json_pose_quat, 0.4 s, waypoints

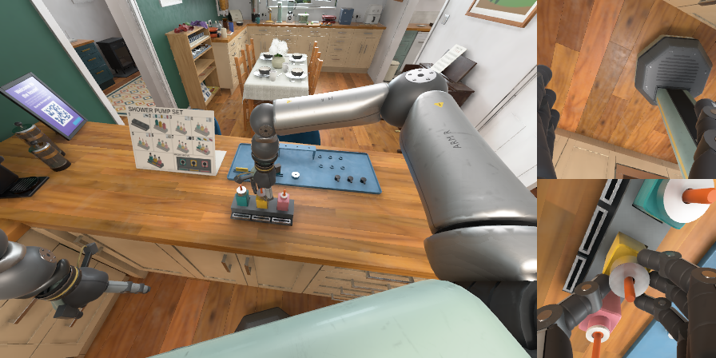R 530 -84 1061, 8 3 -100, 97 22 8, 31, tips 0 -23 145, 23 19 146, 0 26 147, -23 13 144. L 299 362 1038, 0 0 -100, 0 -100 0, 126, tips 0 76 145, 23 -74 147, 0 -74 147, -23 -74 147. Base. Camera 132 -15 1589, 65 -15 -75, -22 -98 0
{"right": {"position": [0.530, -0.084, 1.061], "rotation": [0.024, 0.622, 0.782, 0.035], "gripper": 0.031, "thumb": [0.000, -0.023, 0.145], "index": [0.023, 0.019, 0.146], "middle": [0.000, 0.026, 0.147], "ring": [-0.023, 0.013, 0.144]}, "left": {"position": [0.299, 0.362, 1.038], "rotation": [0.001, -1.000, 0.000, -0.001], "gripper": 0.126, "thumb": [0.000, 0.076, 0.145], "index": [0.023, -0.074, 0.147], "middle": [0.000, -0.074, 0.147], "ring": [-0.023, -0.074, 0.147]}, "base": [0.000, 0.000, 0.000]}

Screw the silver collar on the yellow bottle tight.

{"right": {"position": [0.529, -0.085, 1.061], "rotation": [0.024, 0.621, 0.783, 0.035], "gripper": 0.039, "thumb": [0.000, -0.028, 0.145], "index": [0.023, 0.024, 0.146], "middle": [0.000, 0.031, 0.147], "ring": [-0.023, 0.019, 0.145]}}
